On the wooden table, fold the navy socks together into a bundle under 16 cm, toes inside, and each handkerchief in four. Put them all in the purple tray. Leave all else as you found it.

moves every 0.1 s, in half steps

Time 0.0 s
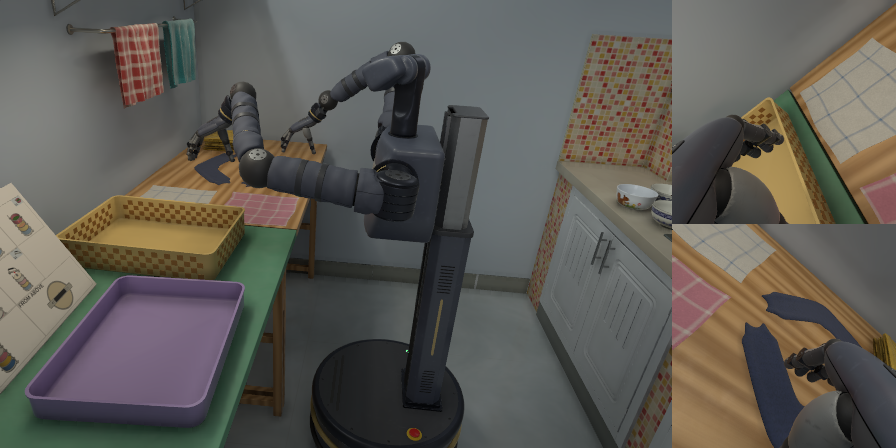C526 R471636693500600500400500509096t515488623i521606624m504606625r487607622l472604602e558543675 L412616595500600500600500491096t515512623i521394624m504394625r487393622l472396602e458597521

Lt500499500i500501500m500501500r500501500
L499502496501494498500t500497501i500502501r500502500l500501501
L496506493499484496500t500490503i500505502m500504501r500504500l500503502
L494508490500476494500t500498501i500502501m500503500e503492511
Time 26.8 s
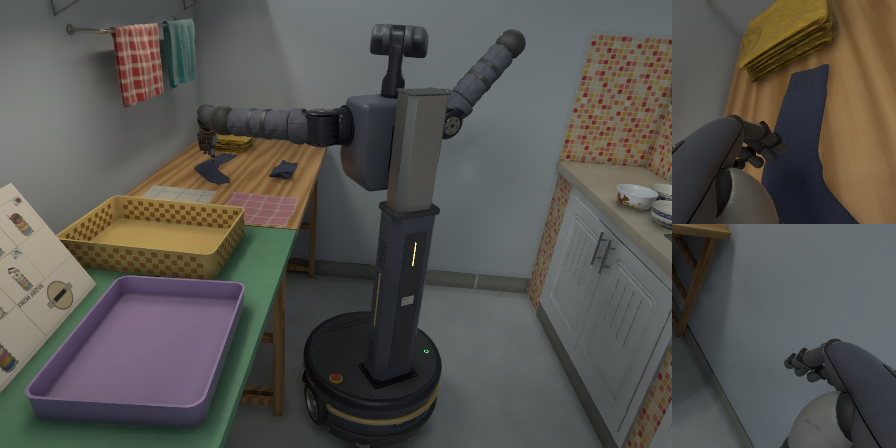C526 R618622752500600500458500591096t515488623i521606624m504606625r487607622l472604602e646528668 L377656723500600501529500404076t515499624i521408625m504408625r488407622l472406607e415595627

L454530511499490502500
L478520507
L493508502
hold
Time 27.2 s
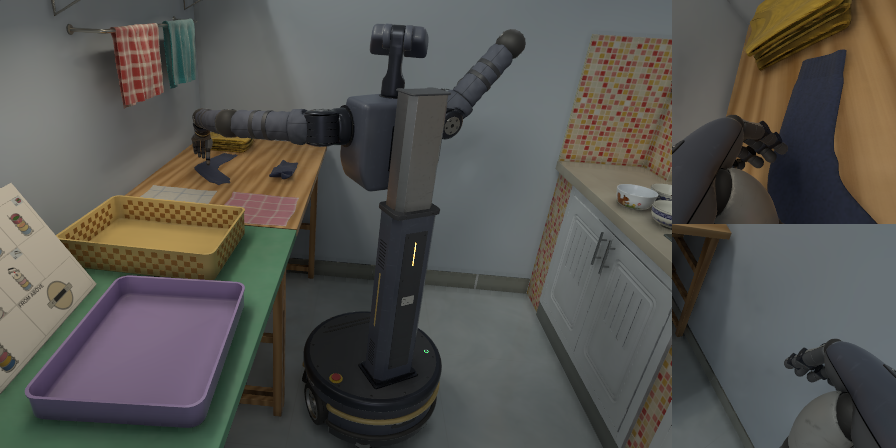C526 R618622752500600500458500591096t515488623i521606624m504606625r487607622l472604602e646528668 L373660724500600500532500405076t515499624i521408625m504408625r488407622l472406607e418599633

hold
L498514499502500501500
L498530499
L501538498
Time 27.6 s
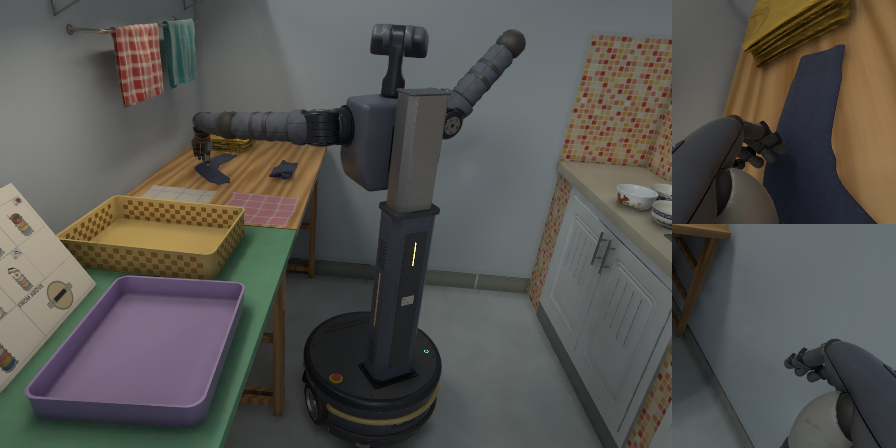C526 R618622752500600500458500591096t515488623i521606624m504606625r487607622l472604602e646528668 L373664724500600501532501405076t515499624i521408625m504408625r488407622l472406607e418600633

L500534500
L498526499
L500518500502498501500
L502510501
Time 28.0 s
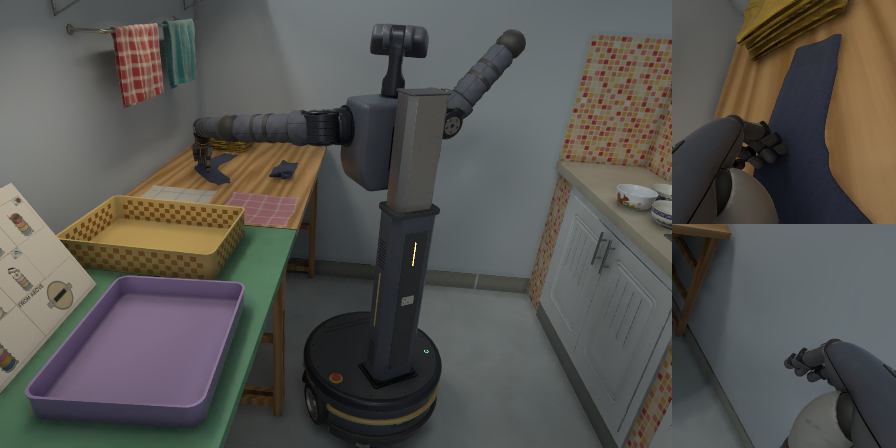C526 R618622752500600500458500591096t515488623i521606624m504606625r487607622l472604602e646528668 L373668724499600502533502406076t514499624i521408625m504408625r488407622l472406607e419603634

Lm500499500
hold
Lt501496500i500503500m500503500r500503500l500503501
Lt501492501i500504501m500502500r500507500l500506502
Lt502485501i500508501m500504500
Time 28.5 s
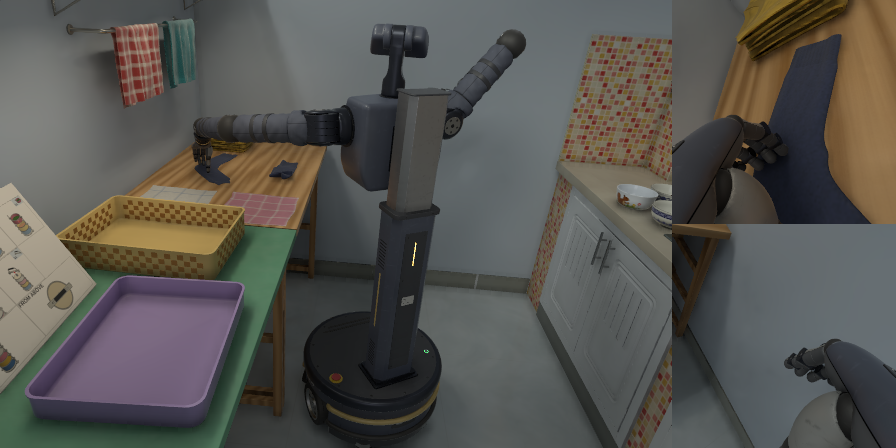C526 R618622752500600500458500591096t515488623i521606624m504606625r487607622l472604602e646529668 L373668724499600502533502406073t514498624i521411626m504409625r488412622l472410609e419603634

Lt502479500i500510500m500505500r500505500l500504501
hold
Lt501484498i500508499m500506499r500504500l500504500
Lt501487498i500509499m500509499r500508500l500508500
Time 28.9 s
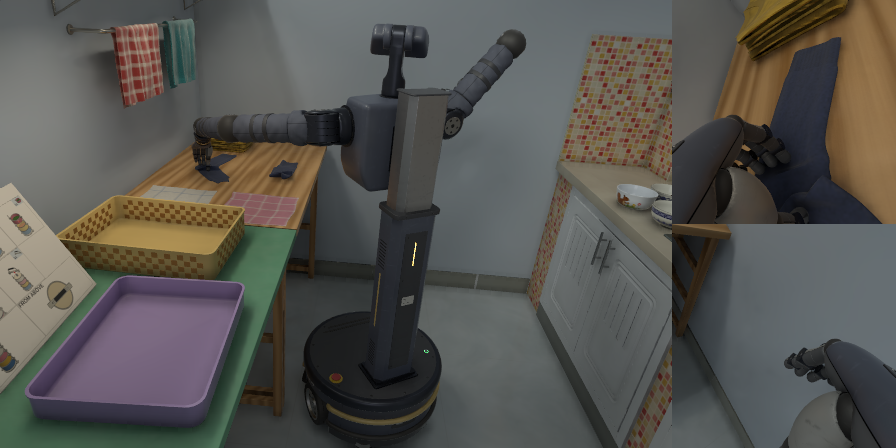C526 R618622752500600500458500591096t515488623i521606624m504606625r487607622l472604602e646529668 L373668724499600502533502406046t515479624i521421625m504416625r488416622l472415610e419603634

L500510500t501493499m500508500r500510500l500510500
Lt500498500m500507501r500509500l500509500
Li500503500m500505500r500508500l500507500
Lm500504500l500505500
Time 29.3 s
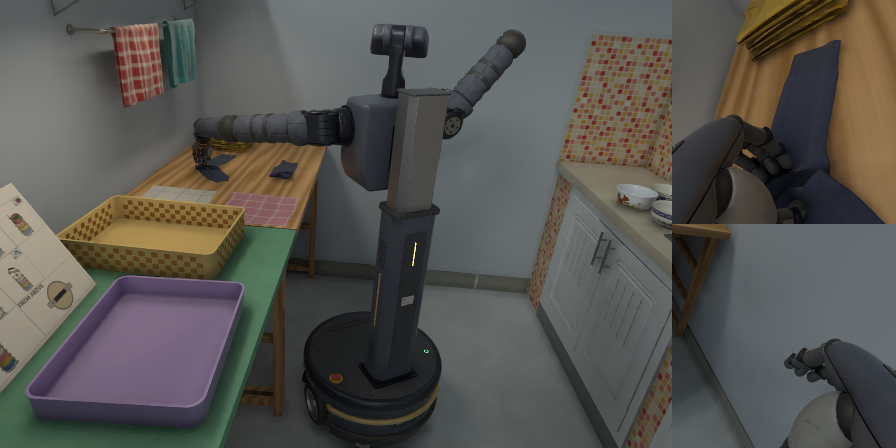C526 R618622752500600500458500591096t515488623i521606624m504606625r487607622l472604602e646529668 L373668724499600502533502406034t515475623i521427625m504424625r488428622l472426610e419603634

Lt500501500r500504500
Lt500500501i500502500m500502500r500503500l500503500
Lt501494499i500505500m500504500
Lt501488498i500508499m500505500
Lt501487497i500508499m500505499r500502500l500502500
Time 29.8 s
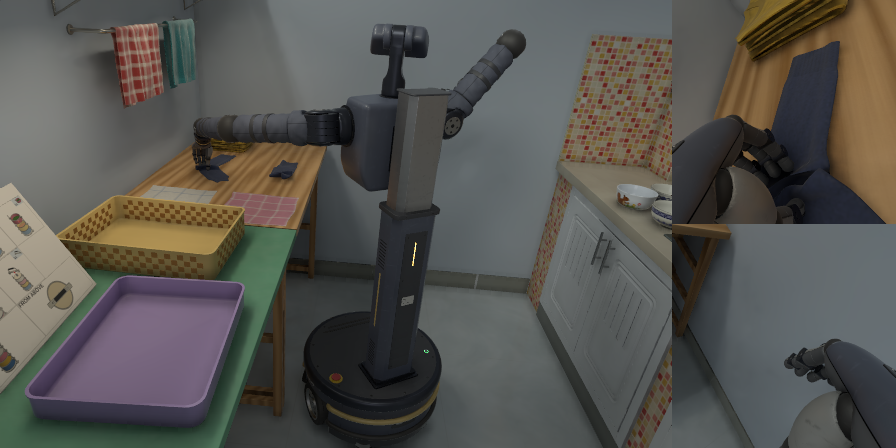C526 R618622752500600500458500591096t515488623i521606624m504606625r487607622l472604602e646528668 L373668724499600502533502406025t516470623i521432625m504429625r488431622l472429610e419603634

Lt501489498i500507499m500505500r500503500l500503500
Lt500493498i500506499m500505499r500504500l500504500
Lt500495499m500504500r500504500l501504500
Lt500496499i500504499m500504500r500504500l501504500
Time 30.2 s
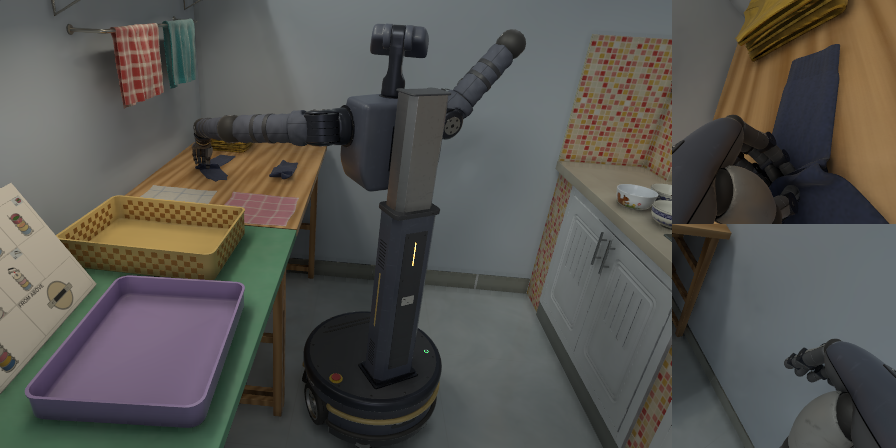C526 R618622752500600500458500591096t515488623i521606624m504606625r487607622l472604602e646529668 L373669724499600502533502406009t516460620i521439623m504434624r488435622l472433610e419604634

Lr500503500l500503500
Lt500496499i500504499m500503500r500503500l500503500
Li500504500m500503500r500503500l500503500
Lt500496499
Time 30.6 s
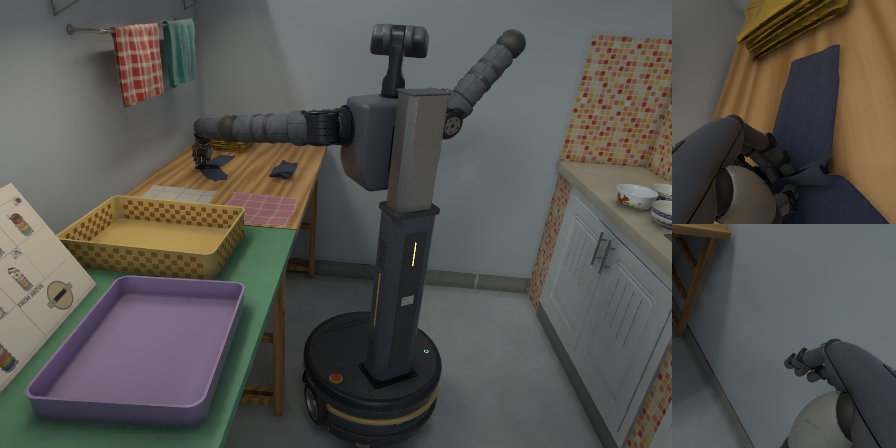C526 R618622752500600500458500591096t515488623i521606624m504606625r487607622l472604602e646528668 L373669724499600502533502406005t516459621i521440623m504438624r488439622l472437610e419604633

L501504498t500495499i499505499
L501490498t501494499m500502500r500502500l500502500
L501470498i500506499m500503500e494474492
L501438498t501493498r500502500l500502500
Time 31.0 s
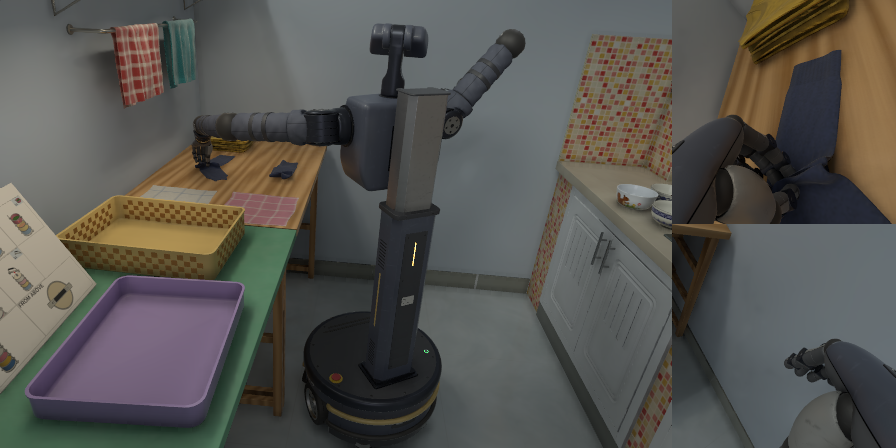C526 R618622753500600500458500591096t515488623i521606624m504606625r487607622l472604602e646528668 L373664724499600502533502406004t516459622i521441624m504440624r488442622l472440610e418601633

L501414498i500507498m500503499r500502500l500502500
L501400498t500492497i499507498m500503499r500503500l500502500
L500394500m500503499
L502392501498502499500i500507498
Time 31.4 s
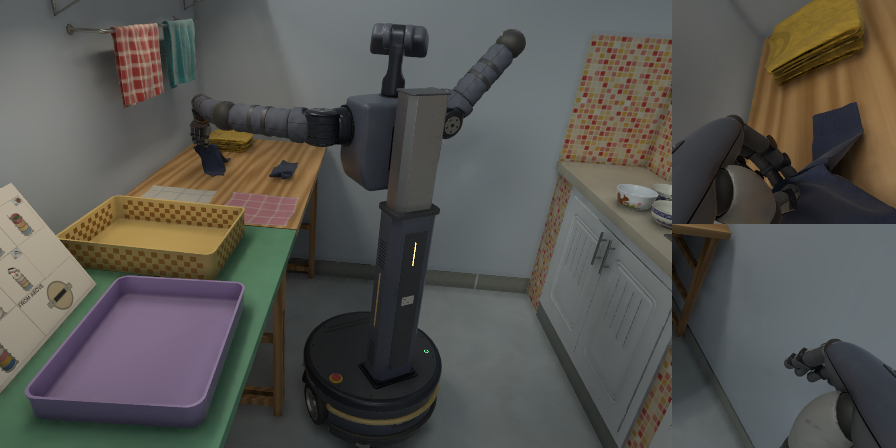C526 R618622752500600500458500591096t515488623i521606624m504606625r487607622l472604602e646528669 L373643724499600502533502406003t516459622i520441625m504441624r488444622l472442610e416592630

L508392502498504499500t501491497i500508498l500501500e502446501
L522396510500504500500
L540404521500506500500m500503500
L561428535500506500500t500490496r500501500l500501500
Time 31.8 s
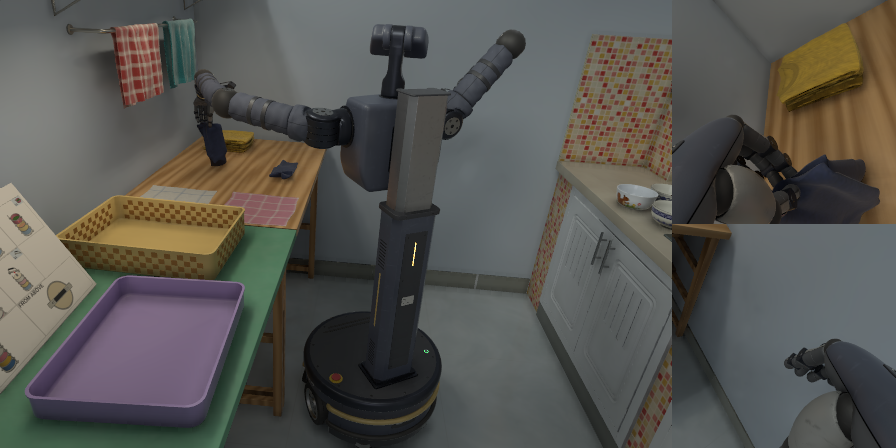C526 R618622752500600500458500591096t515488623i521606624m504606625r487607622l472604602e646529668 L379622727499600502529502404003t516459622i521442625m504442624r488445622l472443610e417582630

L579452545500506500500i499509497m500504499
L588478552498506499500r500502500l500502500
L594492553498506499500t501489496e517484531
L594502553500508500500i500509497e518484534
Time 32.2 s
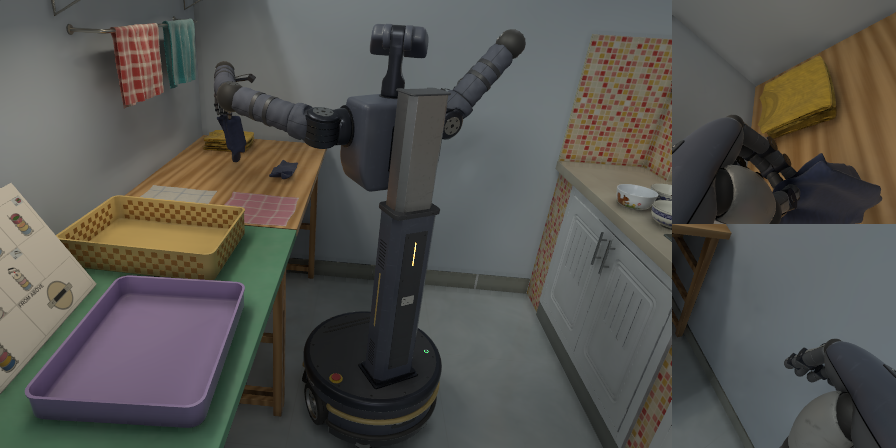C526 R618622752500600500458500591096t515488623i521606624m504606625r487607622l472604602e646529668 L398617738499600501525501403002t516459622i520442625m504442624r488447622l472445610e420578636

L594502551500508500500e520490534
L594502551500506500500e523496539
L596502554501506498500e528494544
L596504554501506498500
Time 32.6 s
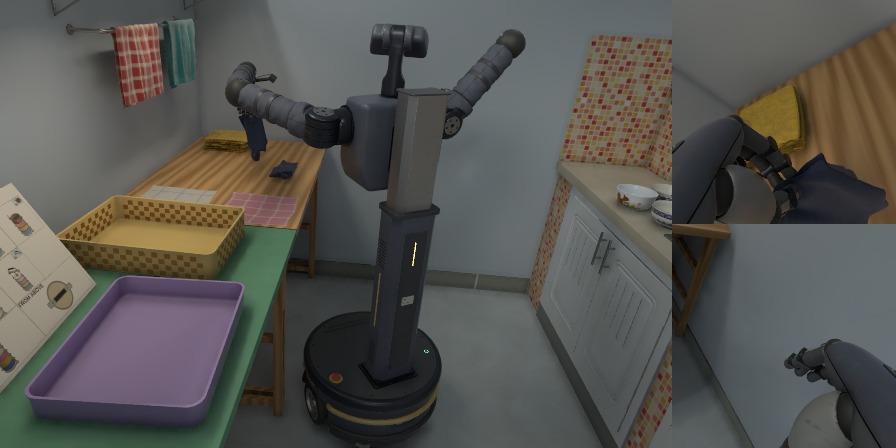C526 R618622752500600500458500591096t515488623i521606624m504606625r487607622l472604602e646528668 L418618749500600501520501402002t517459622i521442625m504442624r488447622l472445610e425576644

L594504553500506500500
L590504550500506500500
L585502547500504500500
L569502538500504500500e537492539
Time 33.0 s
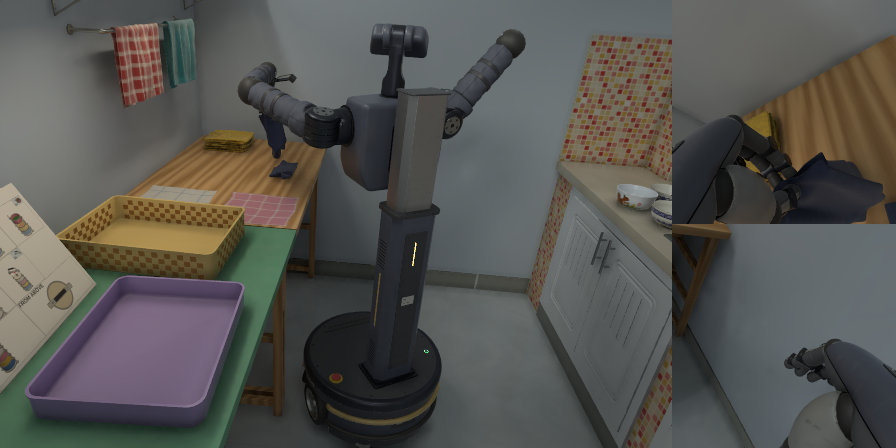C526 R618622752500600500458500591096t515488623i521606624m504606625r487607622l472604602e646528669 L437619760499600500517500401002t517459622i521442625m504442624r488447622l472445610e433576655

L549502527
L525498515
hold
hold
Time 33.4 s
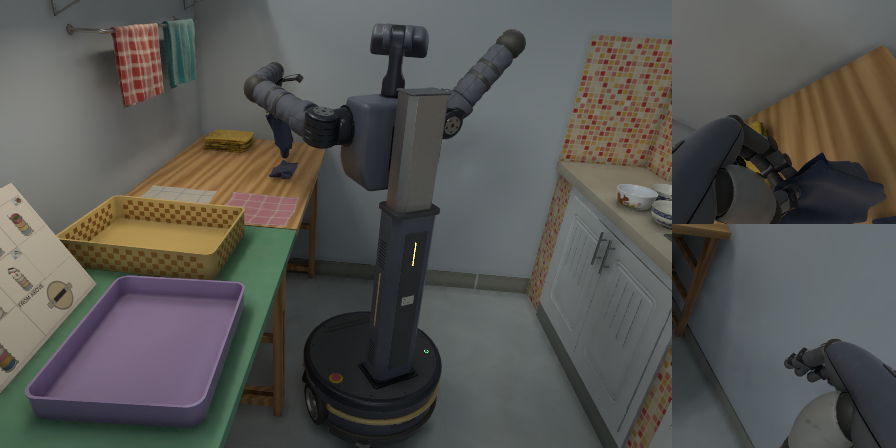C526 R618622752500600500458500591096t515488623i521606624m504606625r487607622l472604602e646528668 L442619763500600500516500401002t517459622i521442625m504442624r488447622l472445610e437574659

hold
hold
hold
hold
